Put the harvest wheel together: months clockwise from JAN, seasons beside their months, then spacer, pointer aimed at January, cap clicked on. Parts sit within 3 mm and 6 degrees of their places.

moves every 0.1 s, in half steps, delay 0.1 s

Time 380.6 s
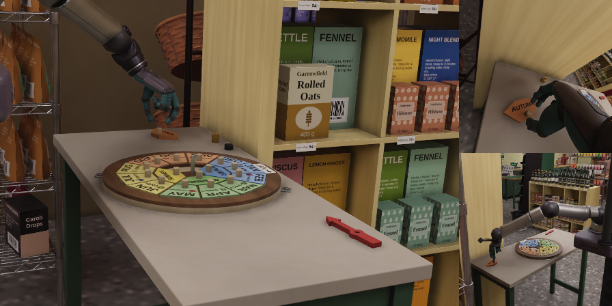C515 R457597687500600500600500492031t515524624i524570625m506570625r490540566l479539560e390503618

hold
hold
R500512496t500502500i500498500m500497500
R500524496t500503500i500496500m500495500
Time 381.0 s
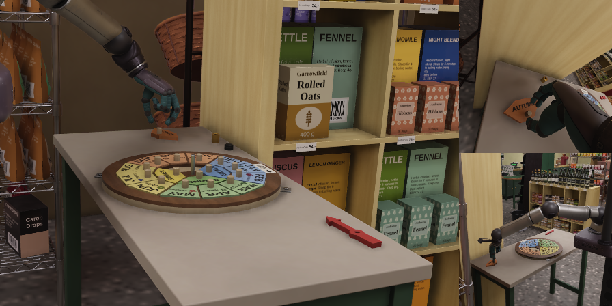C515 R457598687500600500600500492031t515524624i524570625m506569625r490540566l479539560e390504618

R500530496
R500528498t500503500i500496500m500495500
R500518498i500496500m500495500
R500512498t500502500m500495500
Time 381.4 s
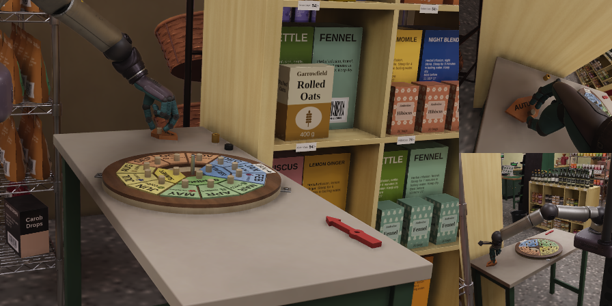C515 R458603687500600500600500492021t515527624i524564625m506563625r490540566l479539560e391508619

Rt500497500i500496500m500495500
Ri500496500m500495500
Rm500495500
Rt500499501i500496500m500495500
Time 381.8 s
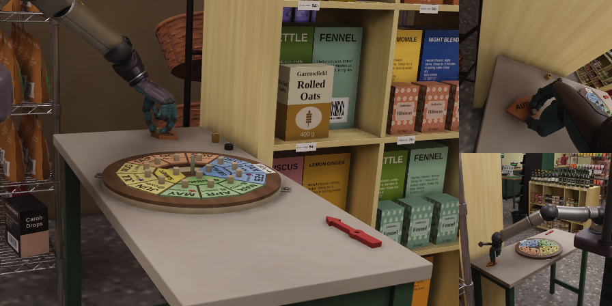C515 R458604687500600500600500492019t515525624i524560625m506557625r490540566l479539560e391508619

Ri500496501m500495500
Ri500496500m500495500
R498500496i499495500m500500499
Rt500504500m500499500
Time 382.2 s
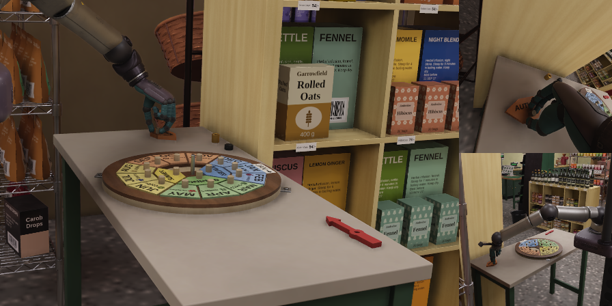C515 R458604687500600500600500492015t515524625i524556626m506552626r490540566l479539560e391508619

Rt500509498i499498499m500497498r500500499l500500499
Rt500513497i499496498m500494498r500500497l500500497
Rt501513497i499496498m499493497
Rr500500497l501500497
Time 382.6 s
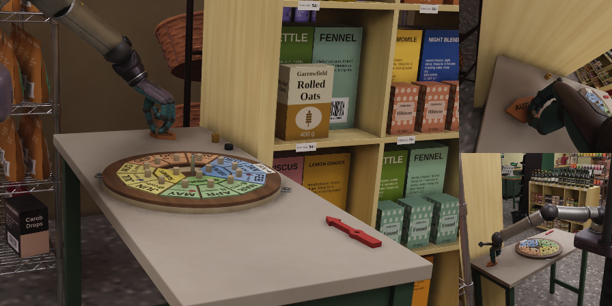C515 R457604687500600500600500492007t515530624i523552624m507552625r490540564l479539558e391508619

Rr500500497l501501498
R500492498t500510497i500496499m500494497l501501498
R500482498r500500497l500500498
R502460488502496500500t500508498i500497499l500500498
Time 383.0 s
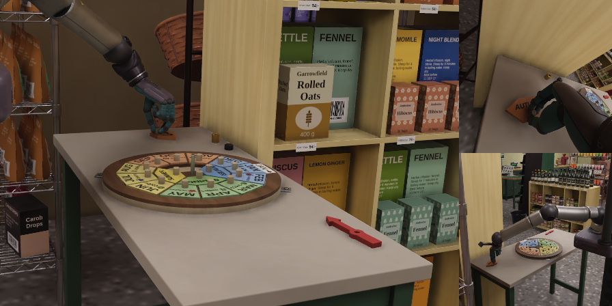C515 R458603687500600500600500492006t516531624i524551625m507551625r490540561l479540555e391508619

R506432472502490498500t500506499i499498499m499495498r500500497l500500498
R513418444502478498500l500501498
R523422410504464496500r499501498
R531440378504452496500t500509498l500501499
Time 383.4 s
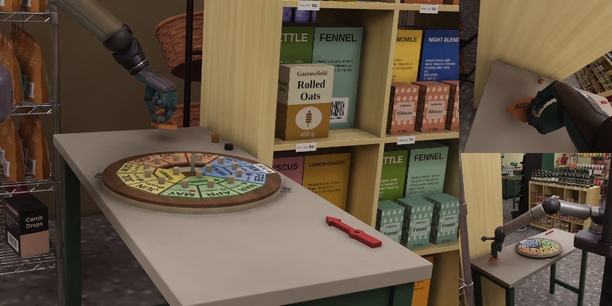C515 R459594682501600501600499500006t516530624i523552624m506551625r491540558l479540552e388498617

R536464354506442496500t499510497i499497499m500495497l500501499
R538482340506438496500t499511497m500494497r500501499
R538494332508434496500i499496499
R538498332508434498500t499510497r500501499
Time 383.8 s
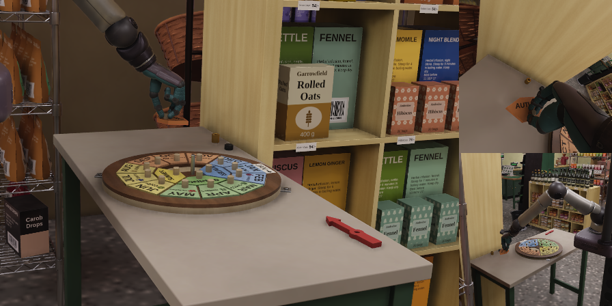C515 R466588659503600504595496531006t516531624i523552625m507551625r490541557l478541551e388477609

R538498332508432498500r500502499e609436433
R538498334508432500500e625452428
R536500334510432500500
R536502336510434502500
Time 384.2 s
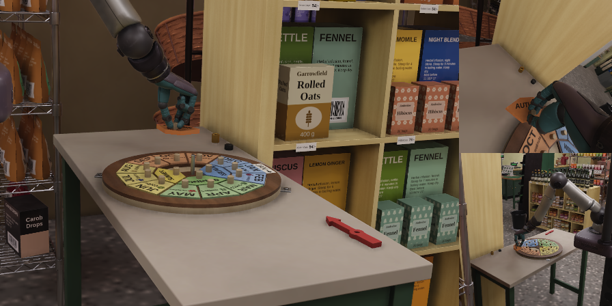C515 R473588632502600509576493564006t516531624i523552625m507551625r490543556l478542551e403465599

R538510336510434504500
R536518346508438504500e631530436
R530528366508448504500e615546453
R523534400506460504500
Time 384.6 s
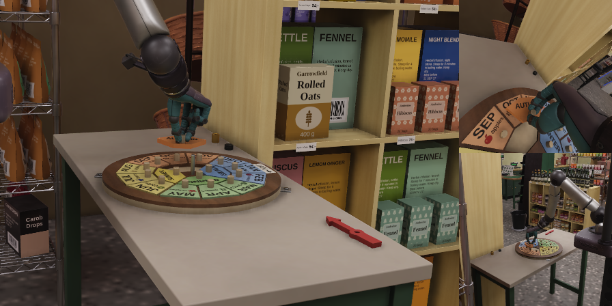C515 R479590604496599514546489588006t516531624i523552625m507551625r490543556l478542551e430467585

R513534438
R508528470502488502500
R502520488
hold
